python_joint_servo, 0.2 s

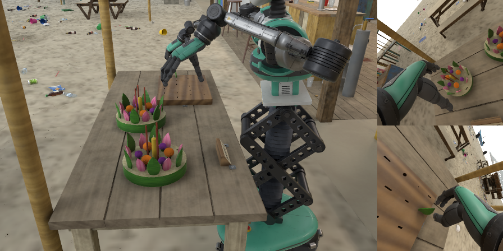R joints 116 74 -123 91 77 -46 6, 555 -455 97, -3 -27 -96, 97 22 -9, 23, tips 15 28 124, 24 66 125, 6 66 125, -10 40 66, -22 39 60. L joints 83 113 -52 136 86 -78 47, 350 400 281, -1 0 -100, -94 -34 0, 96, tips 15 12 123, 21 -106 124, 4 -106 125, -13 -107 122, -28 -104 102. Torso joints 259. Base. Camera 178 1362 612, 14 -88 -45, -99 -16 0
right.servo_j([2.032, 1.289, -2.139, 1.593, 1.338, -0.805, 0.112])
right.gripper.move(0.023)
right.move_thumb(0.015, 0.028, 0.124)
right.move_index(0.024, 0.066, 0.125)
right.move_middle(0.006, 0.066, 0.125)
right.move_ring(-0.010, 0.040, 0.066)
right.move_little(-0.022, 0.039, 0.060)
left.servo_j([1.445, 1.979, -0.904, 2.376, 1.498, -1.367, 0.818])
left.gripper.move(0.096)
left.move_thumb(0.015, 0.012, 0.123)
left.move_index(0.021, -0.106, 0.124)
left.move_middle(0.004, -0.106, 0.125)
left.move_ring(-0.013, -0.107, 0.122)
left.move_little(-0.028, -0.104, 0.102)
torso.move(0.259)
base.move(0.000, 0.000, 0.000)

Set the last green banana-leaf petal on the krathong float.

right.servo_j([2.014, 1.285, -2.142, 1.589, 1.327, -0.784, 0.124])
right.move_index(0.024, 0.065, 0.125)
right.move_ring(-0.010, 0.040, 0.067)
right.move_little(-0.021, 0.039, 0.060)
